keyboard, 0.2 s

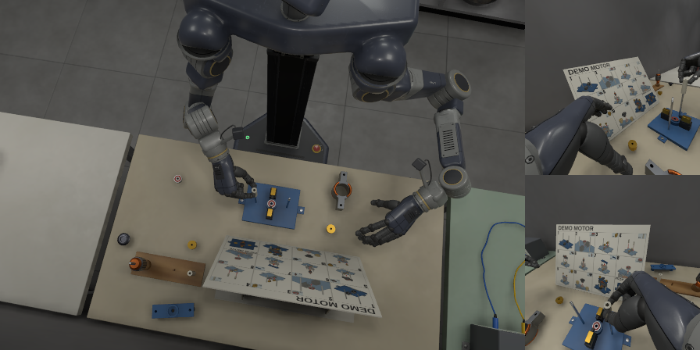R -38 975 232, 63 77 -13, -17 -3 -98, 3, tips 15 33 124, 16 57 126, 6 45 63, -10 43 56, -22 42 50. L 284 997 159, -62 78 6, 48 33 81, 96, tips 15 12 123, 21 -106 124, 4 -106 125, -13 -107 122, -28 -104 102. Base. Camera 2010, -1 96 27, 100 1 0

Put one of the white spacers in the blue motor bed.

R> d1 f18 i1 x3
